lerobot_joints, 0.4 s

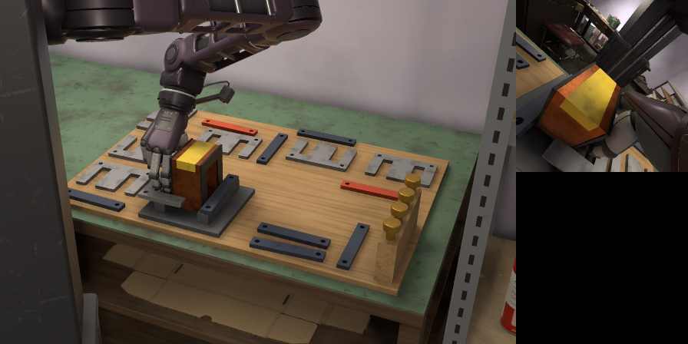R joints 68 61 -105 98 109 -73 -119, 315 -249 56, 0 -1 -100, -84 54 0, 41, tips 13 13 104, 20 68 105, 5 67 105, -8 34 54, -18 33 49. Torso joints 743. Base. Camera -756 -202 700, 85 -15 -51, -17 -98 1
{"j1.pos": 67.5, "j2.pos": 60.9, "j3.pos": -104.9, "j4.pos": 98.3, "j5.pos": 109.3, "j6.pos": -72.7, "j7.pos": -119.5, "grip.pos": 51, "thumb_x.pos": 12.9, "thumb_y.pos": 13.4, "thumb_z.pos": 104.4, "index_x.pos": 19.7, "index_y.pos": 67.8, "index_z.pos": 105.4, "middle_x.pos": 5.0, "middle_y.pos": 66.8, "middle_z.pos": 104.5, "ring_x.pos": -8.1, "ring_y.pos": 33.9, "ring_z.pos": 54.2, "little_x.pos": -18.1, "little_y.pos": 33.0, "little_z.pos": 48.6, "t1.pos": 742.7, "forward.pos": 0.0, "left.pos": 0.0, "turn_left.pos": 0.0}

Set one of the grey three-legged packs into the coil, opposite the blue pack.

{"j1.pos": 74.9, "j2.pos": 54.7, "j3.pos": -110.6, "j4.pos": 92.5, "j5.pos": 115.5, "j6.pos": -72.8, "j7.pos": -120.2, "grip.pos": 58, "thumb_x.pos": 13.0, "thumb_y.pos": 9.7, "thumb_z.pos": 104.3, "index_x.pos": 19.8, "index_y.pos": 68.4, "index_z.pos": 105.4, "middle_x.pos": 5.1, "middle_y.pos": 69.2, "middle_z.pos": 104.8, "ring_x.pos": -8.1, "ring_y.pos": 33.8, "ring_z.pos": 55.4, "little_x.pos": -18.2, "little_y.pos": 32.9, "little_z.pos": 49.7, "t1.pos": 742.8, "forward.pos": -0.1, "left.pos": 0.1, "turn_left.pos": 0.0}
